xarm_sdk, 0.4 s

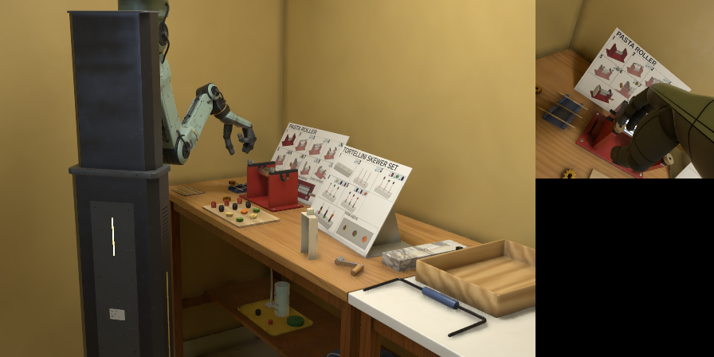R 657 -125 1047, 4 -4 -100, 67 -74 6, 39, tips 19 27 148, 31 85 150, 9 85 150, -13 49 80. Base. Camera -1761 -804 1523, 95 22 -23, 23 -97 1
arm.set_servo_cartesian([656.7, -124.9, 1046.7, 176.6, 0.0, 42.1])
arm.set_gripper_position(284)
arm.move_thumb(19.2, 27.4, 148.4)
arm.move_index(31.0, 84.6, 149.5)
arm.move_middle(8.5, 85.4, 149.7)
arm.move_ring(-13.3, 48.7, 79.7)
base.move(0.0, 0.0, 0.0)

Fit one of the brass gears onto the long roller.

arm.set_servo_cartesian([631.1, -77.5, 983.4, 178.8, -0.1, 36.8])
arm.set_gripper_position(281)
arm.move_thumb(18.6, 27.0, 148.2)
arm.move_index(31.1, 84.9, 149.5)
arm.move_middle(9.3, 84.7, 150.0)
arm.move_ring(-13.3, 48.7, 79.8)
base.move(0.1, 0.0, 0.0)
